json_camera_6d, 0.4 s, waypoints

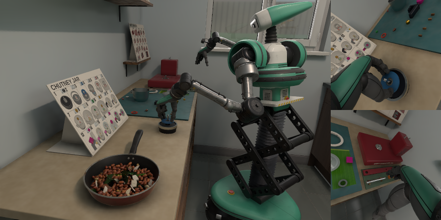R 277 -352 1729, -3 95 32, -56 -28 78, 96, tips 15 -12 123, 21 106 124, 4 106 125, -13 107 122, -28 104 102. L 10 38 1084, -1 94 33, 77 22 -60, 39, tips 12 -19 124, 23 -71 125, 7 -74 125, -10 -43 56, -22 -42 51. Base. Camera 1244, 3 -95 -32
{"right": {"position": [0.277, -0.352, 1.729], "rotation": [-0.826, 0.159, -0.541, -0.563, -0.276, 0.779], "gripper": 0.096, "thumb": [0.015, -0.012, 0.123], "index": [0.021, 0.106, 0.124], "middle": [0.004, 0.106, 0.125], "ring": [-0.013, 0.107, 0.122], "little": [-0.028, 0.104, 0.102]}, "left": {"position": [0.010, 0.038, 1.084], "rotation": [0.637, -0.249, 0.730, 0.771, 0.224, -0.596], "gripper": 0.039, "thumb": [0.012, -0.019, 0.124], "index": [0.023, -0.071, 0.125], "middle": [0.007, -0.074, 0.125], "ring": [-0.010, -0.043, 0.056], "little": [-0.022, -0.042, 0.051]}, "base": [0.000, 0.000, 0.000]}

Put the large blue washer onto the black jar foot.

{"right": {"position": [0.277, -0.352, 1.729], "rotation": [-0.826, 0.159, -0.541, -0.563, -0.276, 0.779], "gripper": 0.096, "thumb": [0.015, -0.012, 0.123], "index": [0.021, 0.106, 0.124], "middle": [0.004, 0.106, 0.125], "ring": [-0.013, 0.107, 0.122], "little": [-0.028, 0.104, 0.102]}, "left": {"position": [0.009, 0.047, 1.087], "rotation": [0.637, -0.249, 0.729, 0.771, 0.224, -0.597], "gripper": 0.024, "thumb": [0.016, -0.040, 0.119], "index": [0.022, -0.063, 0.123], "middle": [0.006, -0.063, 0.121], "ring": [-0.010, -0.044, 0.055], "little": [-0.022, -0.042, 0.051]}, "base": [0.000, 0.000, 0.000]}
